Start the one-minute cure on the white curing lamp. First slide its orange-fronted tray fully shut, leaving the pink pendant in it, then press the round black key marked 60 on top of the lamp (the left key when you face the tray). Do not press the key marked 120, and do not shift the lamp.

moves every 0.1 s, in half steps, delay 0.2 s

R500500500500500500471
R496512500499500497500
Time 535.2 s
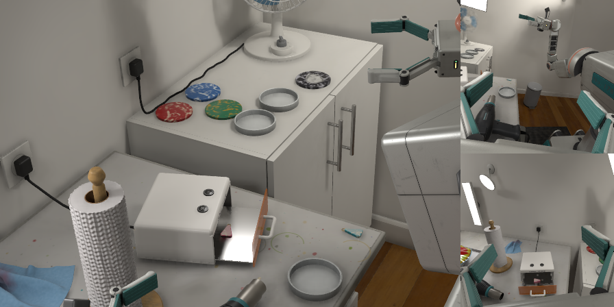C533 R554642557402507519518483597144e648716542 L477671429569507572572496431144e465731338

R491530501498502495460
R480556500495502491460
R473578502494504489460
R464602502491506485460
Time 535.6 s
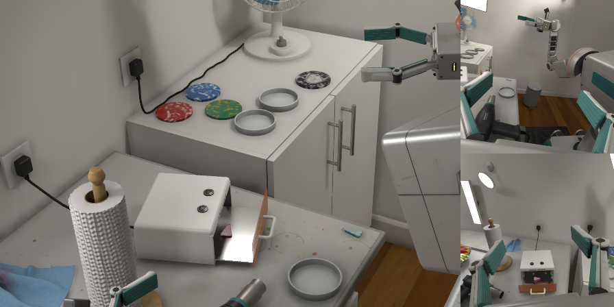C533 R553646557402509520518484597099e648718541 L477671429569507572572496431144e465731338

R460618503490506483460
R455630503489506480468
R455634503489506480460
R454636502489508480468
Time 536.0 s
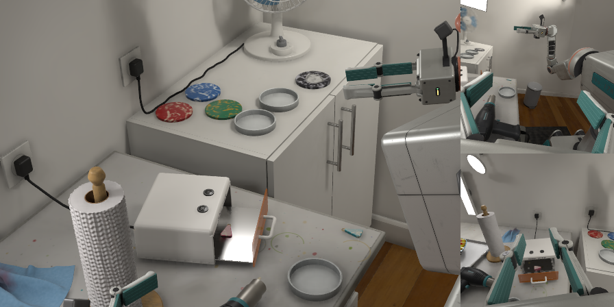C533 R546664557404519522520487597032e650725537 L477671429569507572572496431144e465731338

R455636503489508480500e507538468
R454636502489508480500e505534472
R455638503489508480500e504530476
R454638502489508480500e504524480
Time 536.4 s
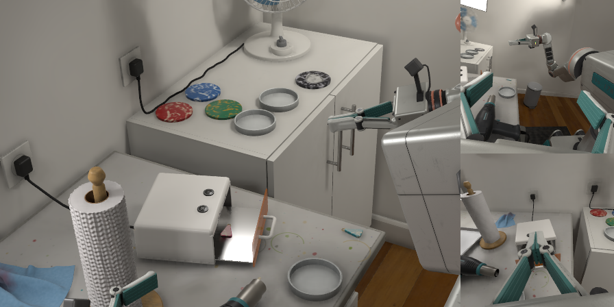C533 R538689558409532525523492597000e651731531 L477671429569507572572496431144e465730338

R454638502489508480500e501522483
R455636503489508480500
R455636503488508482500
R456636501488508482500
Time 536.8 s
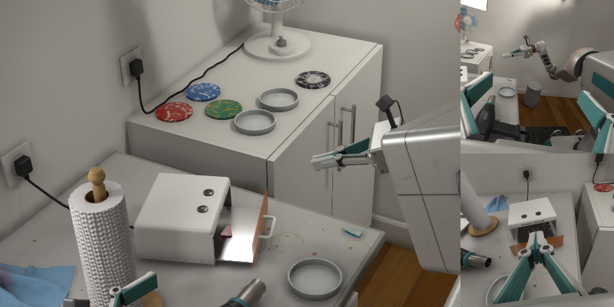C533 R531709558413542526526495596000e651735528 L477671429569507572572496431144e465731338

R454636502488508482500
R458626502490506483500
R462614502492506484500e470524494
R470594500493506486500
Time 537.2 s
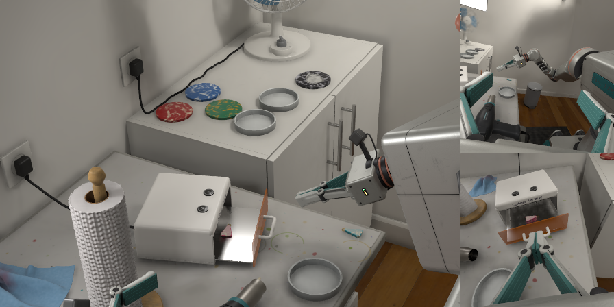C533 R523731559419552526530498595000e648739527 L477671429569507572572496431144e465731338

R476574501493504491500
R484548502496502494500
R491526501
hold
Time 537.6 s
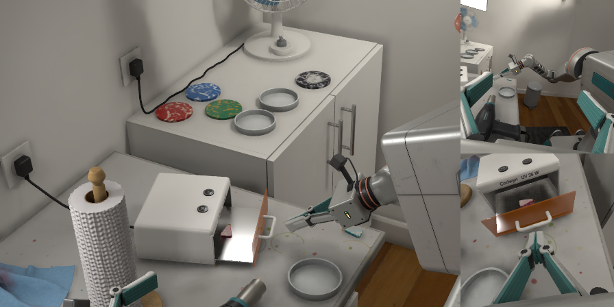C533 R519744559423558526532500595000e644742526 L477671429569507572572496431144e465731338

hold
hold
R497500501
R482494506
R467488512
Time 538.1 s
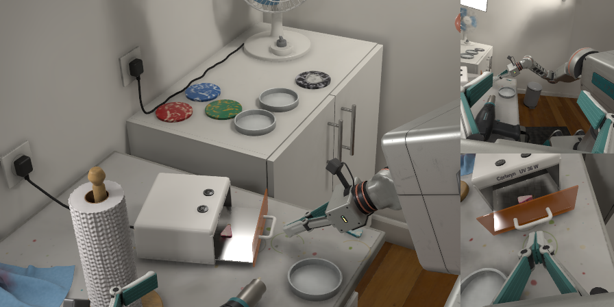C533 R518746559424559526532500595000e643742525 L477671429569507572572496431144e465731338

R453486515
R444492514
R436496512
R427498513
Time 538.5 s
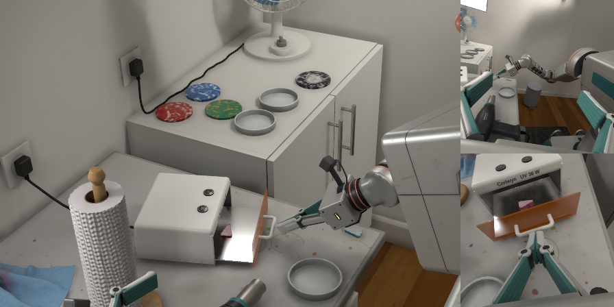C533 R513744561424559526532500595000e637742529 L477671429569507572572496431144e465731338

R422500515
R423500513
R434500512
R449500507
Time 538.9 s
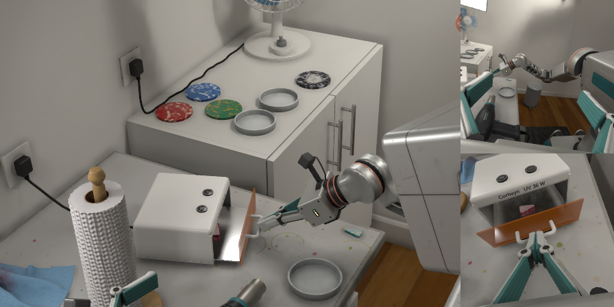C533 R502744563424559526532500595000e625741532 L477671429569507572572496431144e465731338

R470500505e474494506
R484500502
hold
hold
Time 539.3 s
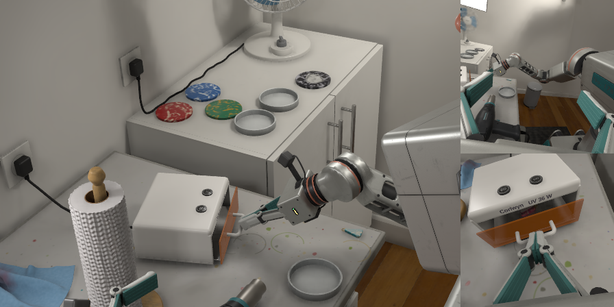C533 R494744564424559526532500595000e619741533 L477671429569507572572496431144e465731338

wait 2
R497502501
R496502500
R493502501
R490502502
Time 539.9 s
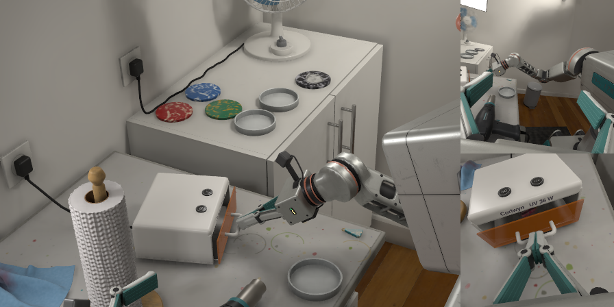C533 R493744564424559526532500595000e619741533 L477671429569507572572496431144e465731338

R488502502
R490502502
R491502501
R493502501
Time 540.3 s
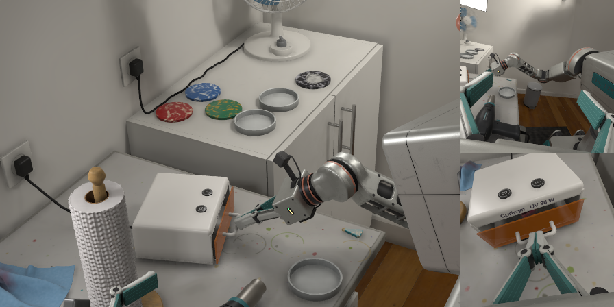C533 R492744565424559526532500595000e617741533 L477671429569507572572496431144e465731338

R493502501
hold
R496502500
hold
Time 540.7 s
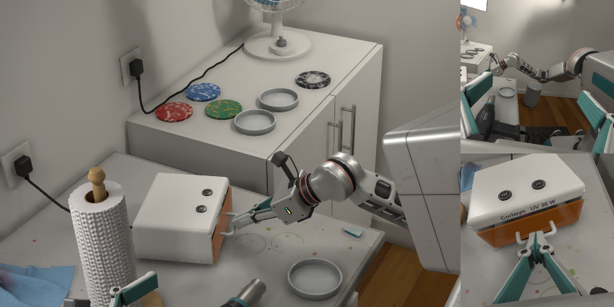C533 R491744565423559526532500595000e616741533 L477671429569507572572496431144e465731338

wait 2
R509486499e512484514
R519468497e523466527
R520438498e521452537
R515414495
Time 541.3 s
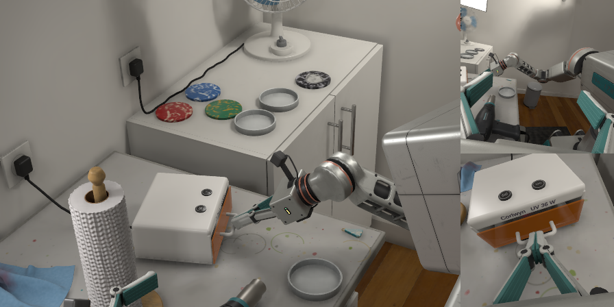C533 R491743565424559526532500595000e617739535 L477671429569507572572496431144e465731338

R497400497499500502500
R478402495e468434545
R447422493499500502500e449432544
R422448489501500503500e430442532
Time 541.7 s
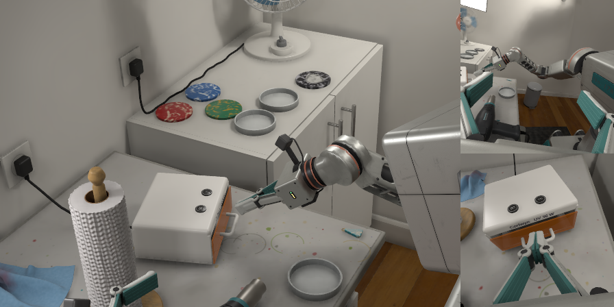C533 R492727564423558526532500595000e616730541 L477671429569507572572496431144e465731338

R406480487e421460517
R406500487e423478503
R427516489e441494495
R451526493501500503500
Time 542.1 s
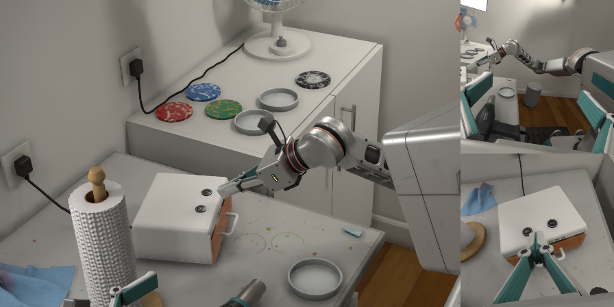C533 R481721563423558527533500595000e604722546 L477671429569507572572496431144e465731338

R476524496
hold
hold
hold
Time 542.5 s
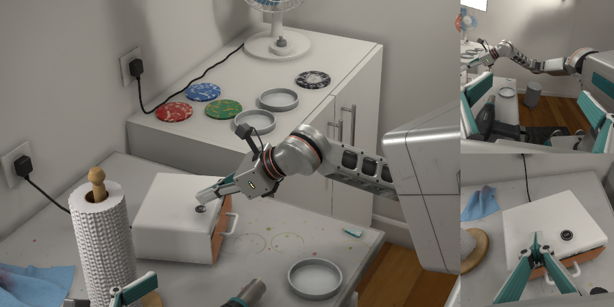C533 R472725561422557527533500595000e600723544 L477671429569507572572496431144e465731338

R500500500
hold
R500502500
R500504500
R500508500
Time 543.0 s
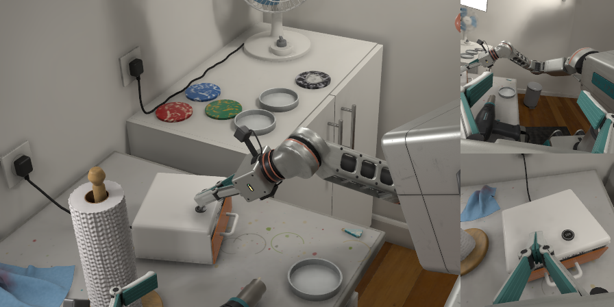C533 R472725561422557527533500595000e600723544 L477671429569507572572496431144e465731338

R500510500
R500510500
R500510500
R500510500
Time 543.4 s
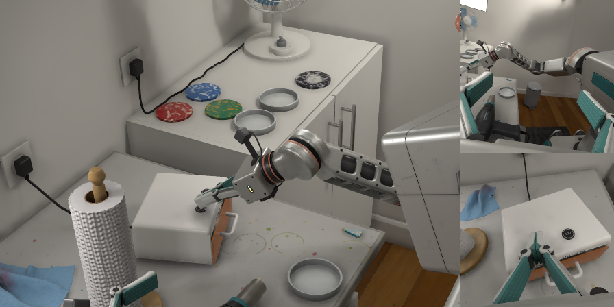C533 R472726561422557527533500595000e600724544 L477671429569507572572496431144e465731338

R500510500
R500508500
R500508500
hold
